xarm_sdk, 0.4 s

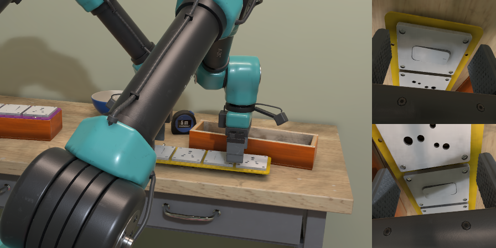R 715 -98 53, 0 0 -100, -95 -32 0, 91. L 645 104 52, 0 0 -100, 94 33 0, 91. Camera -400 -595 506, 82 48 -31, 51 -86 3
right.set_servo_cartesian([715.1, -97.6, 52.9, 179.9, -0.2, -71.1])
right.set_gripper_position(823)
left.set_servo_cartesian([645.0, 103.9, 51.6, 179.9, 0.2, 109.3])
left.set_gripper_position(823)

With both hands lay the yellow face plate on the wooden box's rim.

right.set_servo_cartesian([714.9, -97.4, 32.0, 179.9, -0.2, -71.1])
left.set_servo_cartesian([644.8, 104.0, 32.0, 179.9, 0.2, 109.5])
